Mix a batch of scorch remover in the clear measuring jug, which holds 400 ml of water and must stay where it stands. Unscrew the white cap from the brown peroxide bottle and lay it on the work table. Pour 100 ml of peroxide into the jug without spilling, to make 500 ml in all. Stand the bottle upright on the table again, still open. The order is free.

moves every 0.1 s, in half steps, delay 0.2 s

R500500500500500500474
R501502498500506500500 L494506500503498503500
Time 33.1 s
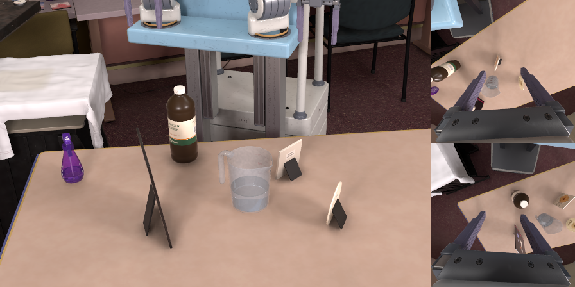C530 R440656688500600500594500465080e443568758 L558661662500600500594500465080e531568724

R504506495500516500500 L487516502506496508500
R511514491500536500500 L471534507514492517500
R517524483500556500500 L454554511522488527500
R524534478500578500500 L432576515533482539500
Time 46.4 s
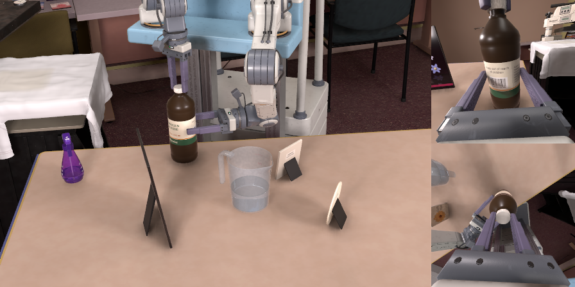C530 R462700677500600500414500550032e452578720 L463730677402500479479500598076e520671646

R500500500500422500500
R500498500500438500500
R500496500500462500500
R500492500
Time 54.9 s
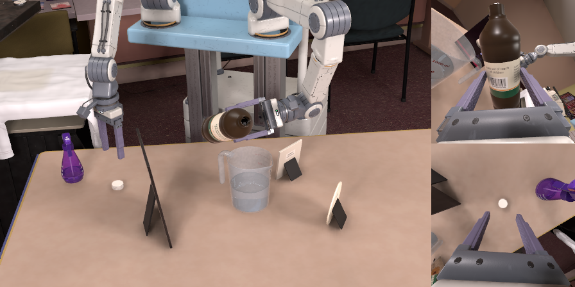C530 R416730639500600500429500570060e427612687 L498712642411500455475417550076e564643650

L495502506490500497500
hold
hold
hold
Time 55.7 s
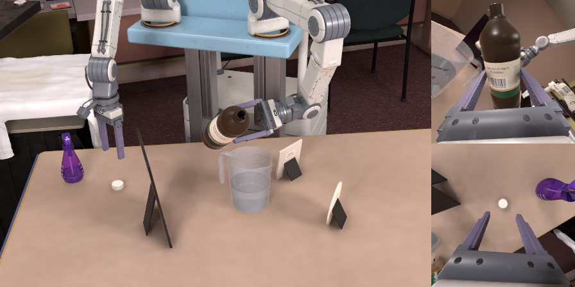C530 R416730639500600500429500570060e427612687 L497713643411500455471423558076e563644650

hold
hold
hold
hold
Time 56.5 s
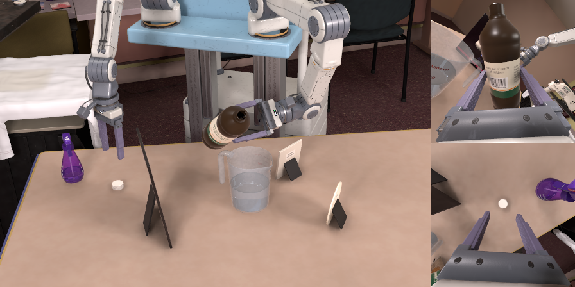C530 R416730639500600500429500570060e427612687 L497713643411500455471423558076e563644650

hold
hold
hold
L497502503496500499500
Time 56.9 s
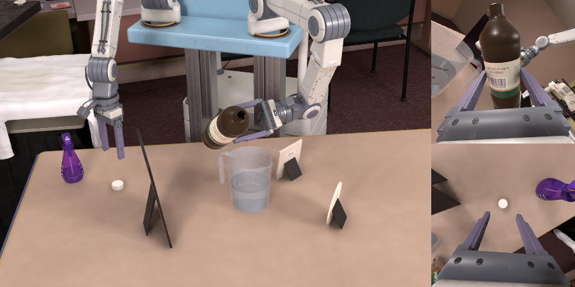C530 R416730639500600500429500570060e427612687 L497713643411500455471423558076e563644650

L496508507490500497500
L493518515477500491500
L493526520465500486500
L491528523454500480500
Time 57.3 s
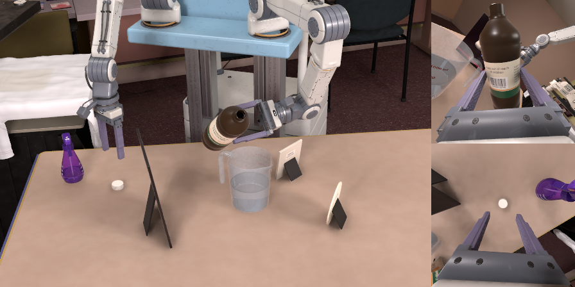C530 R416730639500600500429500570060e427612687 L496715644411500455469428562076e563646650

L491526523449500477500
L491522523445500475500
L489518522443500475500
L489518522443500475500
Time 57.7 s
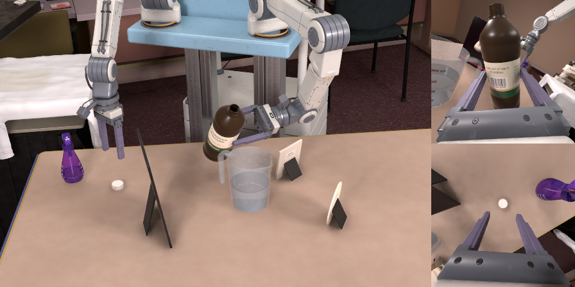C530 R416730639500600500429500570060e427612687 L495720648411500455460453579076e563653650

L486522522445500475500
L487528521453500478500
L489532519462502483500
L493530515475502489500
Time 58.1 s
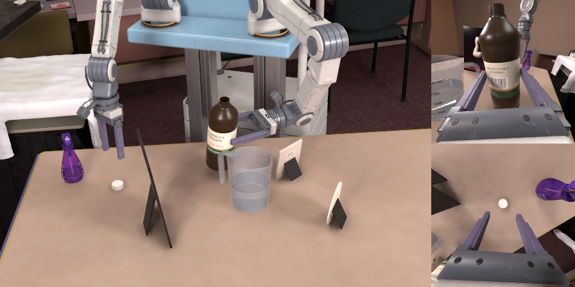C530 R416730639500600500429500570060e427612687 L493723651411500455455483588076e563657650

L495526509
L499518504494500498500
L500510500
hold
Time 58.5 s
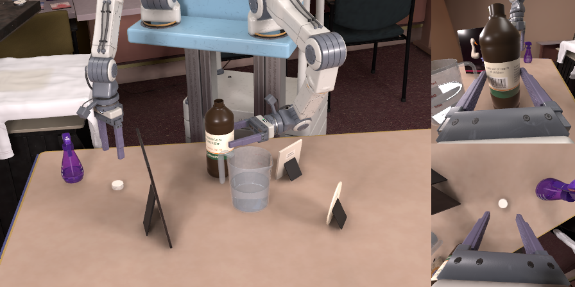C530 R416730639500600500429500570060e427612687 L492729653410500456456499590076e562663650

hold
hold
L500502500498498499510
hold
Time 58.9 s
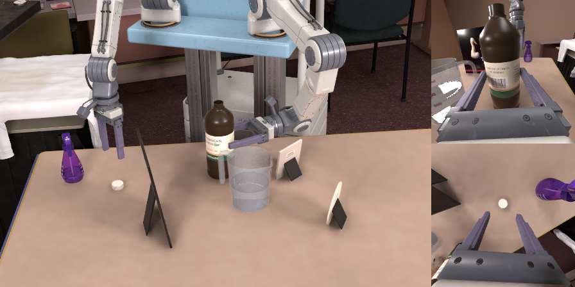C530 R416730639500600500429500570060e427612687 L492729653410500455455500590076e562665650

hold
L500500500500500500500
L500500500
hold
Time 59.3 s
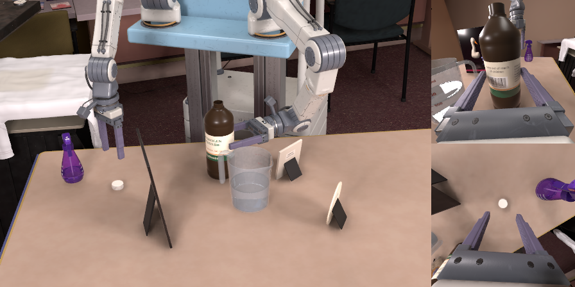C530 R416730639500600500429500570060e427612687 L492730653411500455455500589080e562665650

L502500501
L503500503
L509500505
L516498509
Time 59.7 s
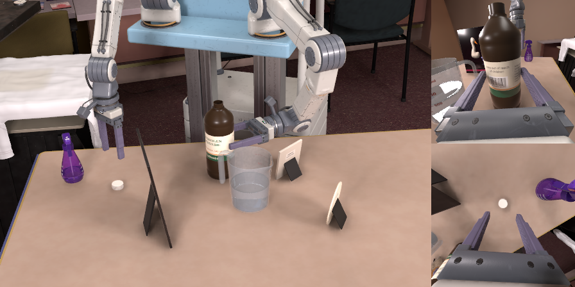C530 R416730639500600500429500570060e427612687 L492730653411500455455500589080e562665650

L528494513
L540492518
L549488523
L552488526
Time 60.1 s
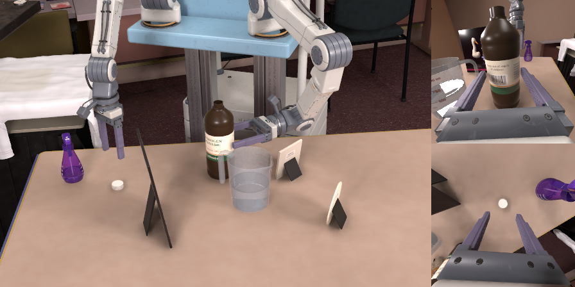C530 R416730639500600500429500570060e427612687 L496729655411500455455500589080e569664654

L546488523
L534490519
L522492511
hold
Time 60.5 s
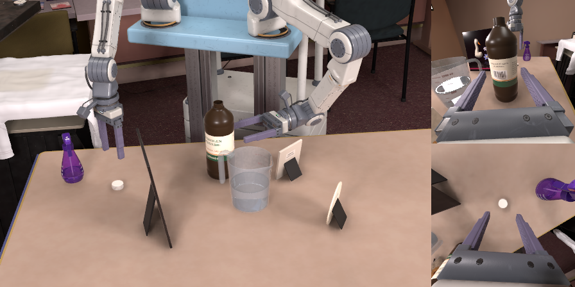C530 R416730639500600500429500570060e427612687 L503728659411500455455500589080e580663660

hold
hold
hold
hold
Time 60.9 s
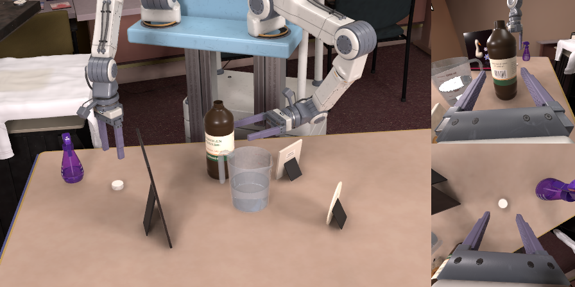C530 R416730639500600500429500570060e427612687 L505727660411500455455500589080e584661663

hold
hold
hold
hold
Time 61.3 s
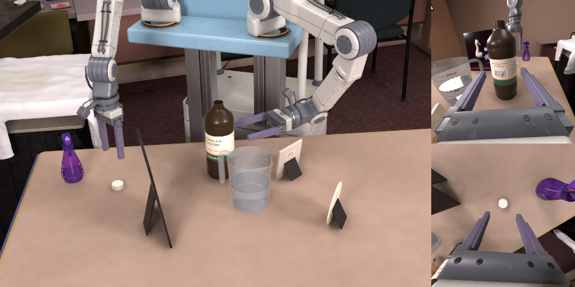C530 R416730639500600500429500570060e427612687 L505727660411500455455500589080e584661663

hold
hold
hold
hold
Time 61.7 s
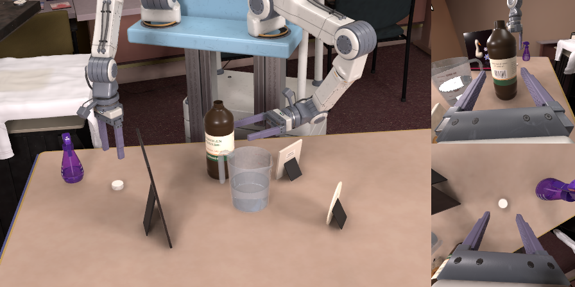C530 R416730639500600500429500570060e427612687 L505727660411500455455500589080e584661663

hold
hold
hold
hold
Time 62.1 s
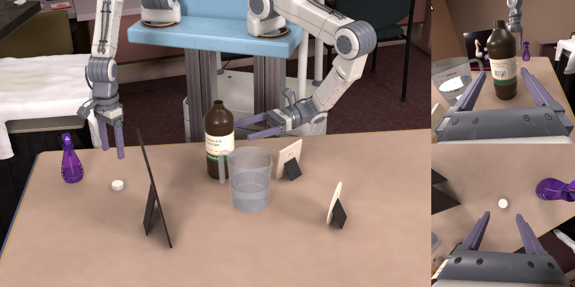C530 R416730639500600500429500570060e427612687 L505727660411500455455500589080e584661663

done
